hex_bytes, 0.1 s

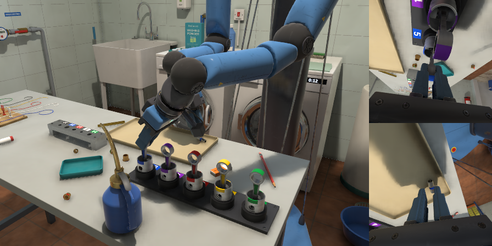R 41 396 861, 32 93 -18, 73 -12 68, 16. L -101 333 656, -49 82 29, -52 0 -85, 14. Base. Camera 441, 0 40 92, 100 0 0

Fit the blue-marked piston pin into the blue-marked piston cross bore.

8318177D98667F97D9C9C800800800800800800FFF800800800
